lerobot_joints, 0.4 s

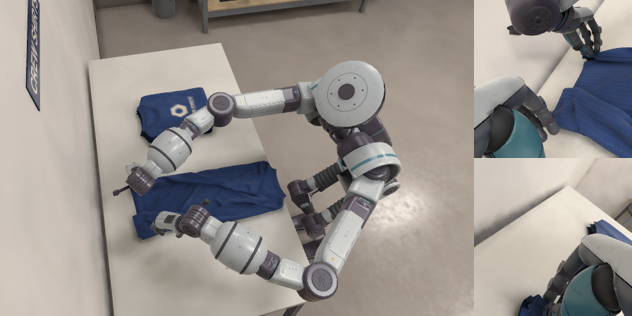R joints 128 7 -102 45 -114 106 -60, 974 -126 52, -1 -6 -100, 6 -100 6, 0, tips 22 50 152, 30 69 154, 6 68 153. L joints 119 45 -75 90 80 -64 9, 875 164 123, 0 0 -100, -81 58 0, 40, tips 21 -28 153, 30 -88 155, 6 -88 155. Torso joints 290. Base. Camera 885 800 1509, -21 -53 -82, -96 29 6
{"right_j1.pos": 128.1, "right_j2.pos": 7.2, "right_j3.pos": -101.7, "right_j4.pos": 45.2, "right_j5.pos": -114.0, "right_j6.pos": 106.2, "right_j7.pos": -59.8, "right_grip.pos": 0, "right_thumb_x.pos": 22.5, "right_thumb_y.pos": 50.1, "right_thumb_z.pos": 151.6, "right_index_x.pos": 29.9, "right_index_y.pos": 69.4, "right_index_z.pos": 154.2, "right_middle_x.pos": 6.4, "right_middle_y.pos": 68.4, "right_middle_z.pos": 152.8, "left_j1.pos": 119.5, "left_j2.pos": 45.3, "left_j3.pos": -75.1, "left_j4.pos": 90.5, "left_j5.pos": 80.0, "left_j6.pos": -63.8, "left_j7.pos": 9.3, "left_grip.pos": 33, "left_thumb_x.pos": 21.3, "left_thumb_y.pos": -28.2, "left_thumb_z.pos": 153.2, "left_index_x.pos": 29.9, "left_index_y.pos": -88.3, "left_index_z.pos": 154.8, "left_middle_x.pos": 5.9, "left_middle_y.pos": -88.5, "left_middle_z.pos": 154.5, "t1.pos": 290.4, "forward.pos": 0.0, "left.pos": 0.0, "turn_left.pos": 0.0}

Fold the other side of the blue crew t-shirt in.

{"right_j1.pos": 127.3, "right_j2.pos": 5.9, "right_j3.pos": -100.6, "right_j4.pos": 43.4, "right_j5.pos": -113.3, "right_j6.pos": 104.9, "right_j7.pos": -59.6, "right_grip.pos": 0, "right_thumb_x.pos": 23.4, "right_thumb_y.pos": 66.2, "right_thumb_z.pos": 145.5, "right_index_x.pos": 29.3, "right_index_y.pos": 57.3, "right_index_z.pos": 149.8, "right_middle_x.pos": 6.5, "right_middle_y.pos": 64.8, "right_middle_z.pos": 151.1, "left_j1.pos": 119.5, "left_j2.pos": 45.3, "left_j3.pos": -75.1, "left_j4.pos": 90.5, "left_j5.pos": 80.0, "left_j6.pos": -63.8, "left_j7.pos": 9.3, "left_grip.pos": 34, "left_thumb_x.pos": 21.4, "left_thumb_y.pos": -28.0, "left_thumb_z.pos": 153.2, "left_index_x.pos": 29.8, "left_index_y.pos": -87.6, "left_index_z.pos": 154.8, "left_middle_x.pos": 6.0, "left_middle_y.pos": -87.7, "left_middle_z.pos": 154.5, "t1.pos": 290.4, "forward.pos": 0.0, "left.pos": 0.0, "turn_left.pos": 0.0}
